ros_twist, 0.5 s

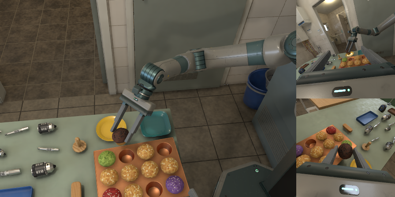R 749 -263 996, 60 39 -70, 54 -84 0, 62. L 697 88 1161, 9 -99 -7, -98 -8 -19, 128. Camera 848 313 1899, -22 -61 -77, -95 32 2

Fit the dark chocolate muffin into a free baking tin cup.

right_twist: {linear: {x: -0.007, y: 0.047, z: -0.020}, angular: {x: 0.01, y: 0.00, z: 0.05}}
right_gripper: {position: 0.062}
left_twist: {linear: {x: 0.000, y: 0.001, z: 0.000}, angular: {x: 0.00, y: 0.00, z: 0.00}}
left_gripper: {position: 0.128}
